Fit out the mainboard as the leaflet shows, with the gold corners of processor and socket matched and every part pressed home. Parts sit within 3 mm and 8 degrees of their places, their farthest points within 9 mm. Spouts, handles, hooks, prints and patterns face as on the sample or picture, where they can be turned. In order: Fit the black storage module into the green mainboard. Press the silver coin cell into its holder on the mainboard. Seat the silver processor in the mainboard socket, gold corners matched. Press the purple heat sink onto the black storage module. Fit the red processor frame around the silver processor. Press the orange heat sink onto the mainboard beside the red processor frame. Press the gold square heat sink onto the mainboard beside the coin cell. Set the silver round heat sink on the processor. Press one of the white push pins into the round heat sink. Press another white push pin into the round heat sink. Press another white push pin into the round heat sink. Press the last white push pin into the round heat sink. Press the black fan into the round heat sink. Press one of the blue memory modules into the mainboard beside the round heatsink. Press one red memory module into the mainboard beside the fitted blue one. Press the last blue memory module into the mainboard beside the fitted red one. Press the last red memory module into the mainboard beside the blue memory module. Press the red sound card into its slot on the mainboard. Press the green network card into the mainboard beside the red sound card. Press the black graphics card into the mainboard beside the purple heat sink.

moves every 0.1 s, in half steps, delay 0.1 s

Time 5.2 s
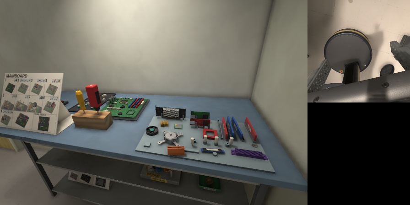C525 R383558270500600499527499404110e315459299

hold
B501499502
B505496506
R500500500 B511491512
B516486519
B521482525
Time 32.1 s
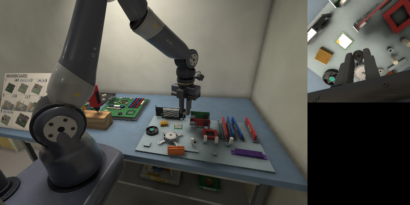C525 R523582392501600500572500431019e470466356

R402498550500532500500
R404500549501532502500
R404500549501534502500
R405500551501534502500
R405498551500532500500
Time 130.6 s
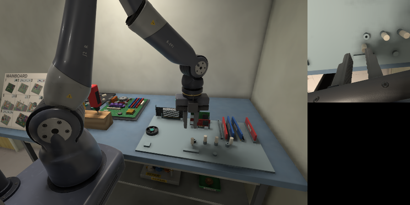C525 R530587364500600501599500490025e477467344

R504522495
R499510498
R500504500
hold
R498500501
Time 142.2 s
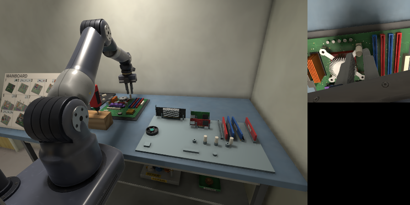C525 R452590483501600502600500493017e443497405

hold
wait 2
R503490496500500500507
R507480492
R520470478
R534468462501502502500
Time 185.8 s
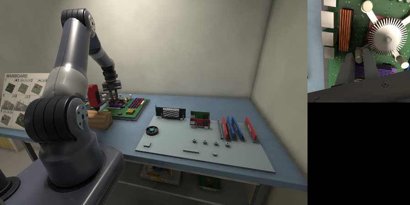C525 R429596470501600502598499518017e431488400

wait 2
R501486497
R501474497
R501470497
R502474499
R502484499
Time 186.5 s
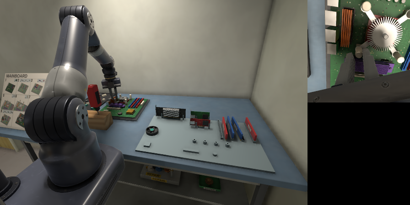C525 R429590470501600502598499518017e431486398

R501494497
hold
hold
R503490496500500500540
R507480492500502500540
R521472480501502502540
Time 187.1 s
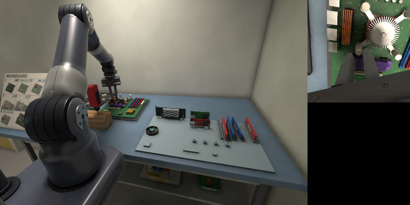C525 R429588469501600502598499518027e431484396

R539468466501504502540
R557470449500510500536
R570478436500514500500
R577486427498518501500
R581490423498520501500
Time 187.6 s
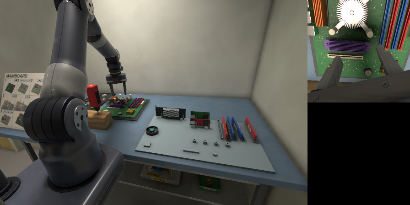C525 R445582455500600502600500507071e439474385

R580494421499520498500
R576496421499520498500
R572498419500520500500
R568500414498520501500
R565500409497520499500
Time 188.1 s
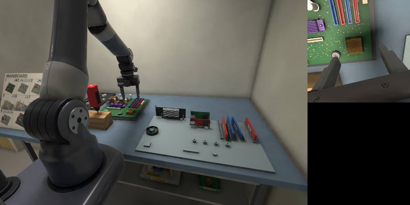C525 R465581433500600501599500488072e447466372

R562498408499520498500
R557500407500520500500
R550502403500520500500
R548508402497520499500
R546516403497520499500
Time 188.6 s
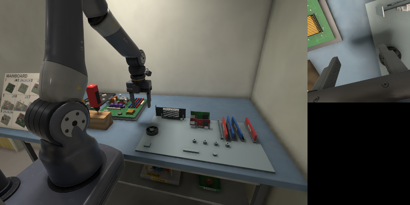C525 R479582410500600501596500471072e450462360

R544530409499518498500
R538542419500516500500
R528550442498510501500
R518552466497506499500
R508540485
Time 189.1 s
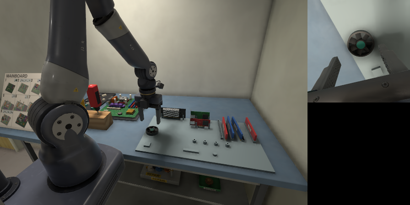C525 R490594389500600500591500458072e459463357

R502524495
R499512498
hold
hold
R500500500
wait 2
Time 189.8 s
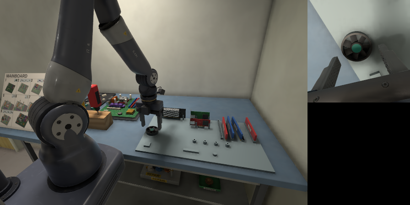C525 R490597389501600500591499458072e462464359

hold
hold
hold
R498502501
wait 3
R502504499
R503512501501498502500
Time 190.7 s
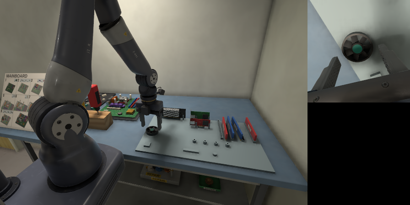C525 R490598389500600500591499458072e462465360

R502520504
R501526502502498499500
R500522500
R499514498
R499508498
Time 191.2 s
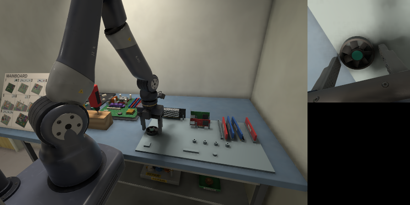C525 R490603389500600500591500459072e466468364

hold
hold
hold
R500498500500500500460
R500498500500500500460
R498498501500500500460
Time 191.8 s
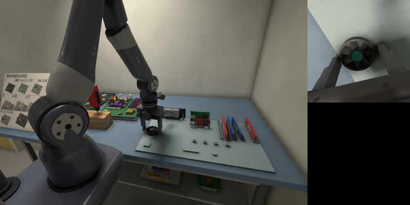C525 R490604389500600500591500459061e466468364

R500500500500500500460
R500500500500500500490
R500500500500500500490
R499500498500500500490
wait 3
R500490500
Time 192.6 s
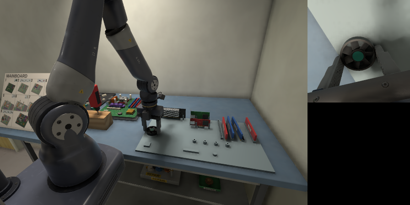C525 R490604389500600500591500459058e466468364

R500478500
R497458504500498500500
R493440513
R481430533500494500500
R470428554500490500500
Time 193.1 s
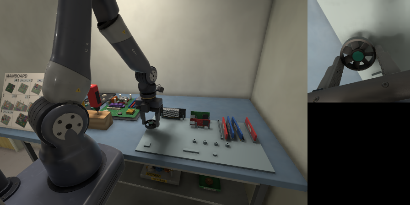C525 R489593392500600500592500460058e460464359

R458442574501488502500
R451458587501488502500
R448476591500488500500
R446488594502488499500
R445496597503486501500
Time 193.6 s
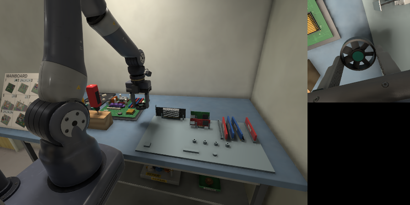C525 R475581416501600500596499472058e449462362

R447500596501486502500
R447500596501488502500
R447500596503488501500
R447500596503488501500
R447500596502488499500
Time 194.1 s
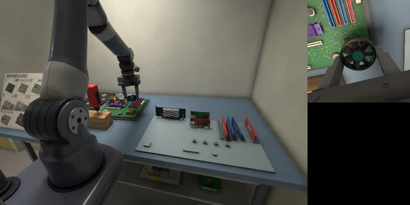C525 R461581440500600501598500483058e446468374

R447502596502486499500
R446504594503486501500
R448508593501488502500
R451514587501490502500
R460522573
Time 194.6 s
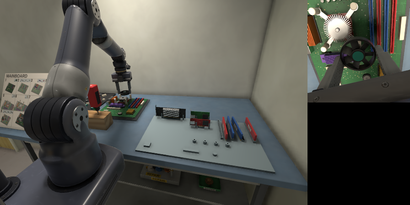C525 R445583469500600501600500495058e439483395

R471528552502496499500
R485526526
R495518507
R500508500
R502504499
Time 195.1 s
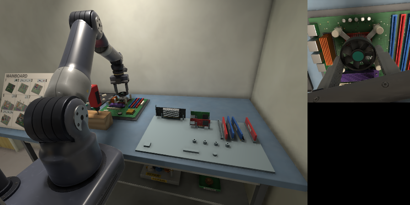C525 R441589477501600502600499497058e437490401

hold
R501500497
hold
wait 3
R503496496
hold
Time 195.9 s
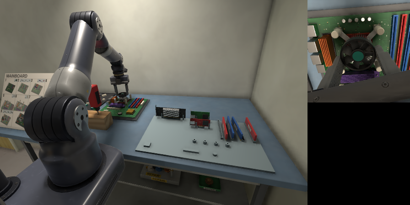C525 R441589477501600502600499497058e437490401

hold
hold
R501502493501498502500
R499506489
R500508491498498501500
R502512495498498501500
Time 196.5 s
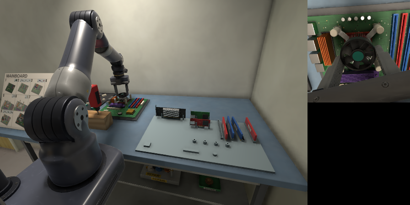C525 R441590476500600502600500498058e437490401

R501512497
R501508497
R501504497
hold
hold
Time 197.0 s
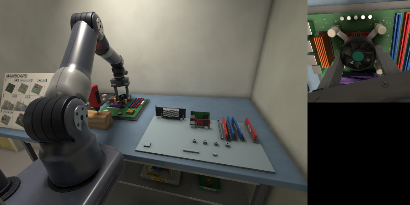C525 R441593476499600501600501499058e437491402

R501500497500500500510
R501500497500500500506
hold
hold
hold
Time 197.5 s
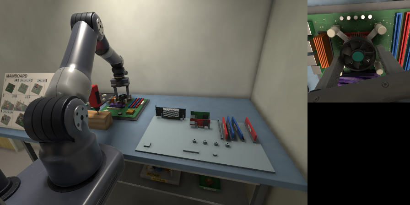C525 R441593476499600501600501499064e437491402

hold
R501490497
R501482497
R501480497
R502482499
R502488499
hold
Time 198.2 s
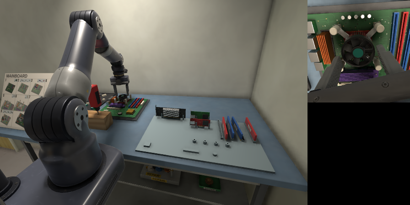C525 R441590476499600501600501499064e437490401

hold
R501498497500500500460
R501498497500500500460
R501500497500500500460
R501500497500500500460
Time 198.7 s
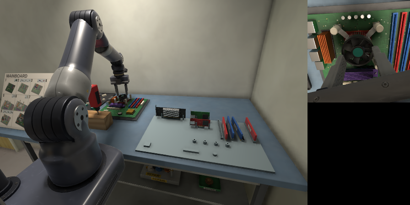C525 R441589476500600501600500499040e437490401

R501498497500500500460
hold
hold
hold
hold
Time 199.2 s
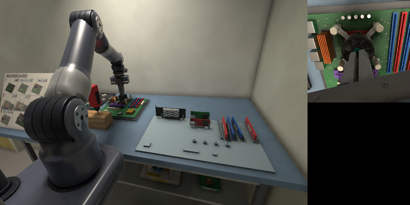C525 R441589476500600501600500499000e437490401

hold
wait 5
R501502502
R500506504502500499500
R499514503
R500518500
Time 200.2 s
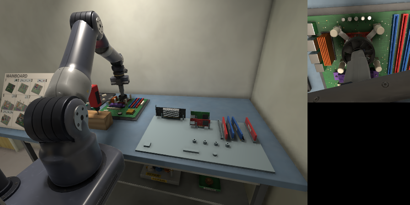C525 R441590477500600502600500499000e437491402

R501524497
R501532497
R501538497
R501542497
R501544497
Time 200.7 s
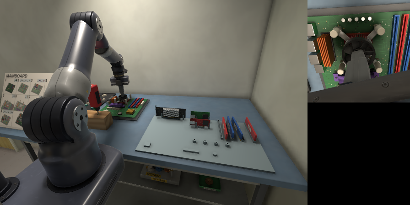C525 R441591477500600502600500499000e437491402

R501540497
R501524497
R501508497
R501504497
hold
hold
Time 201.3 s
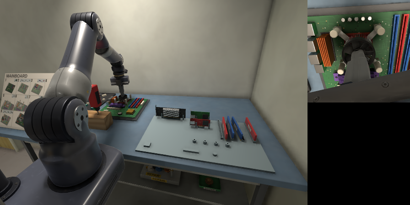C525 R441591477500600501600500499000e437491402

R502490499
R500478500
R499478498
hold
R501498497
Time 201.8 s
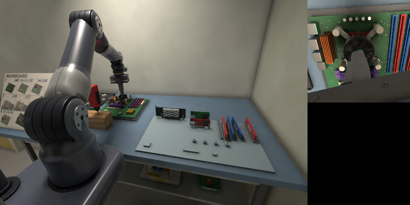C525 R441588477500600502600500499000e437489401

hold
R503498496500500500514
R504490495
R508482494
R521472484
R538468473
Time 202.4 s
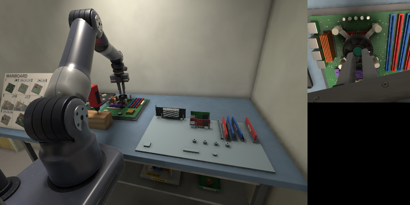C525 R442585476500600501600500499014e438487399

R558470460
R575478449500502500500
R585484442
R587490438500502500500
R588494440500504500500
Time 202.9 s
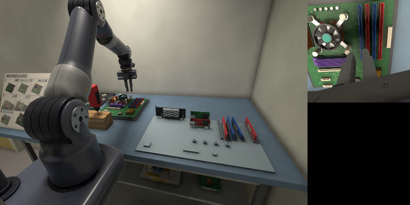C525 R460579464500600502600500498014e447478389

R588498440
R588498440499504498500
R588498440499504498500
R586500441500504500500
R588500440498504501500
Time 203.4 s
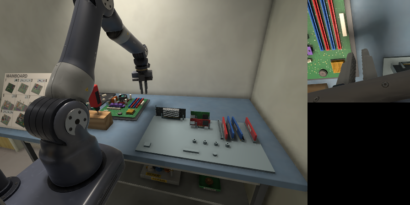C525 R485579447500600501600500494014e457474380

R588498440498504501500
R588500440500504500500
R586500441500504500500
R587498442499504498500
R589498442499504498500
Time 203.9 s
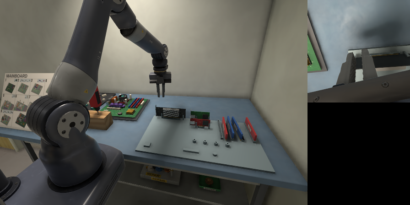C525 R509579431499600501600501490014e468474373

R588500440500504500500
R586500441500504500500
R587498442499504498500
R586500441499504498500
R588500440500504500500
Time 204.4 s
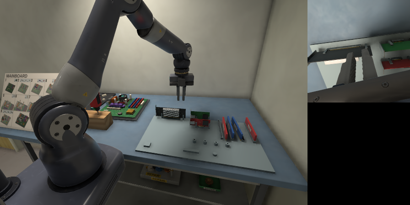C525 R533579415499600501599501487014e480477367

R589498442500504500500
R587500442499504498500
R587500442499504498500
R588502440500504500500
R586506441500504500500
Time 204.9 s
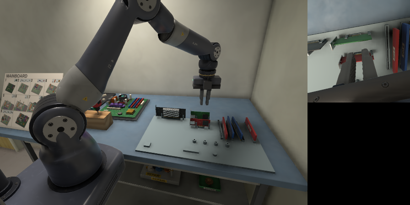C525 R558579399499600500598501483014e493484361

R585510443
R582518445499502498500
R577530448499504498500
R556538461
R534542475
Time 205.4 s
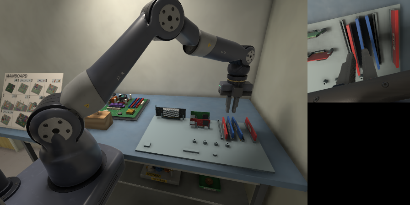C525 R580585384499600500598501480014e507498356

R515534490
R503522496
R500508500
R497504499500500500500
hold
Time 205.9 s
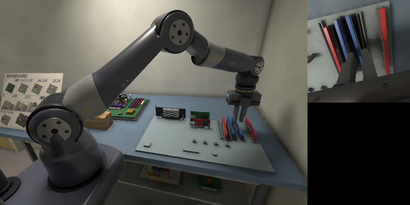C525 R583592382499600500598501480014e509502356

hold
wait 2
R498498501
R496498502
hold
R496498500
